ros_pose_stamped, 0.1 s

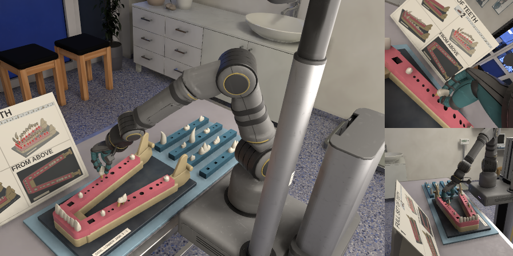R 440 226 925, 0 0 -100, 99 12 0, 11, tips 12 26 104, 20 49 105, 5 50 105. Base. Camera -247 708 1608, 51 -67 -54, -77 -64 7
pose: {position: {x: 0.4397, y: 0.2259, z: 0.9252}, orientation: {x: -0.662, y: -0.750, z: -0.001, w: 0.001}}
gripper: {position: 0.0107}
thumb: {thumb_x: 0.0121, thumb_y: 0.0263, thumb_z: 0.1043}
index: {index_x: 0.0197, index_y: 0.0492, index_z: 0.1054}
middle: {middle_x: 0.0054, middle_y: 0.0500, middle_z: 0.1049}
base: {forward: 0.0000, left: 0.0000, turn_left: 0.000}

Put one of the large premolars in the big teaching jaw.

pose: {position: {x: 0.4406, y: 0.2275, z: 0.9188}, orientation: {x: -0.662, y: -0.750, z: 0.000, w: -0.003}}
gripper: {position: 0.0000}
thumb: {thumb_x: 0.0141, thumb_y: 0.0343, thumb_z: 0.1023}
index: {index_x: 0.0191, index_y: 0.0441, index_z: 0.1035}
middle: {middle_x: 0.0048, middle_y: 0.0473, middle_z: 0.1043}
